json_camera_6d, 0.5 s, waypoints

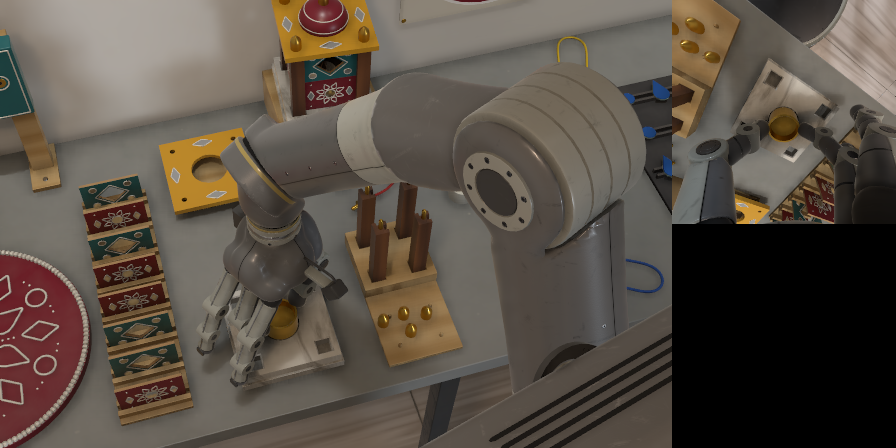R -71 107 1204, -2 60 80, -70 57 -44, 38, tips 0 -32 175, 30 95 176, 0 29 178, -30 95 176. Base. Camera 1931, 1 -57 -82
{"arm": {"position": [-0.071, 0.107, 1.204], "rotation": [0.718, 0.564, -0.409, -0.696, 0.566, -0.442], "gripper": 0.038, "thumb": [0.000, -0.032, 0.175], "index": [0.030, 0.095, 0.176], "middle": [0.000, 0.029, 0.178], "ring": [-0.030, 0.095, 0.176]}, "base": [0.000, 0.000, 0.000]}

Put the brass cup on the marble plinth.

{"arm": {"position": [-0.072, 0.113, 1.212], "rotation": [0.718, 0.564, -0.408, -0.696, 0.566, -0.442], "gripper": 0.022, "thumb": [0.000, -0.022, 0.173], "index": [0.030, 0.095, 0.176], "middle": [0.000, 0.015, 0.174], "ring": [-0.030, 0.095, 0.176]}, "base": [0.000, 0.000, 0.000]}
